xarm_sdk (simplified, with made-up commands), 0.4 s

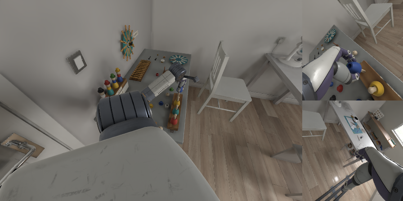R 622 66 1240, 0 0 -100, 100 0 0, 96, tips 15 -12 123, 21 106 124, 4 106 125, -13 107 122, -28 104 102. L 463 563 900, 0 0 -100, -77 -64 0, 33, tips 16 -21 124, 24 -69 126, 6 -70 125, -10 -42 56, -22 -41 51. Base. Head 71 48. Camera 76 74 1435, 22 63 -75, 94 -33 0
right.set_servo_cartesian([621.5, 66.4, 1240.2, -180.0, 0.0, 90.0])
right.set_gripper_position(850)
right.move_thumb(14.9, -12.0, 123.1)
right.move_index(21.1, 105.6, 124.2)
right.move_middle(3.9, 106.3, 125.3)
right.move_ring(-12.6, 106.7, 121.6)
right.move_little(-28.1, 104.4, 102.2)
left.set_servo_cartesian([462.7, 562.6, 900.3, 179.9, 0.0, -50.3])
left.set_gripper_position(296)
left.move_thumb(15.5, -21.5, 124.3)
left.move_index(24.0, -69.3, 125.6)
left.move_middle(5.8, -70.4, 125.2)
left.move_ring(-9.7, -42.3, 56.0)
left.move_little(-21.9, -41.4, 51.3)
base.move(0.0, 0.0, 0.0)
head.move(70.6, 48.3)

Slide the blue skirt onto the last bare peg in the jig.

right.set_servo_cartesian([621.4, 66.5, 1240.2, -180.0, 0.0, 90.0])
left.set_servo_cartesian([463.0, 562.4, 846.5, 180.0, 0.0, -50.3])
left.set_gripper_position(165)
left.move_thumb(17.1, -38.9, 120.4)
left.move_index(22.6, -60.2, 123.6)
left.move_middle(6.3, -61.0, 122.3)
left.move_ring(-9.8, -42.2, 56.0)
left.move_little(-21.3, -40.6, 52.1)
base.move(0.2, -0.1, 0.0)
